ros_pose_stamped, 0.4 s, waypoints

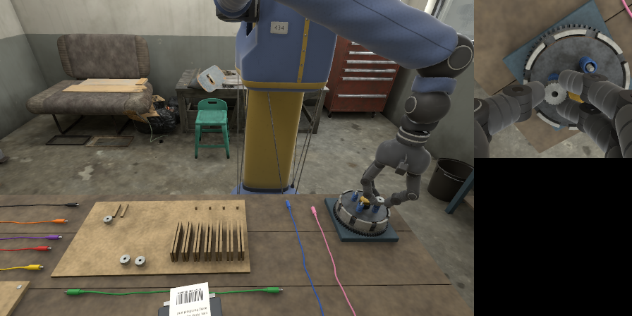R 733 198 118, 2 -2 -100, -56 -83 1, 11, tips 0 -19 176, 15 15 177, -15 15 177. Base. Camera 1228 -190 579, -82 -1 -57, -2 100 1
pose: {position: {x: 0.7328, y: 0.1977, z: 0.1178}, orientation: {x: 0.956, y: -0.294, z: 0.013, w: 0.009}}
gripper: {position: 0.0109}
thumb: {thumb_x: 0.0000, thumb_y: -0.0187, thumb_z: 0.1763}
index: {index_x: 0.0152, index_y: 0.0146, index_z: 0.1775}
middle: {middle_x: -0.0152, middle_y: 0.0148, middle_z: 0.1769}
base: {forward: 0.0000, left: 0.0000, turn_left: 0.000}

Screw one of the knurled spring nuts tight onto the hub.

pose: {position: {x: 0.7336, y: 0.1959, z: 0.1165}, orientation: {x: 0.758, y: -0.652, z: 0.007, w: 0.012}}
gripper: {position: 0.0000}
thumb: {thumb_x: 0.0000, thumb_y: -0.0111, thumb_z: 0.1742}
index: {index_x: 0.0152, index_y: 0.0106, index_z: 0.1754}
middle: {middle_x: -0.0152, middle_y: 0.0138, middle_z: 0.1769}
base: {forward: 0.0000, left: -0.0001, turn_left: -0.001}
